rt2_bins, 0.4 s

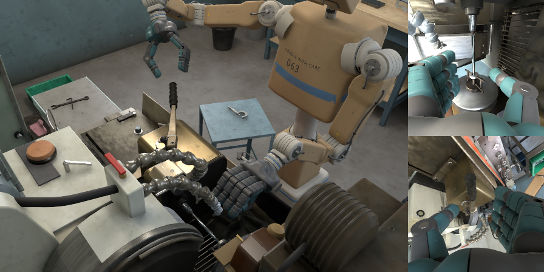R 503 -313 369, 20 63 -75, -78 57 27, 74, tips 0 -51 180, 43 49 184, 14 49 184, -14 49 184, -43 49 184. L 649 212 186, 91 3 -42, -42 -1 -91, 71, tips 0 44 180, 43 -53 183, 14 -53 183, -14 -53 183, -43 -53 183. Camera 1210 739 1152, -48 -57 -66, -78 63 2

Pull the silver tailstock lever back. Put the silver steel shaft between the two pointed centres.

0 128 128 128 128 128 128 133 128 128 128 128 128 128 128 128 128 128 128 128 128 128 128 126 128 130 128 128 128 147 128 128 128 128 132 128 128 132 128 128 132 128 128 133 128
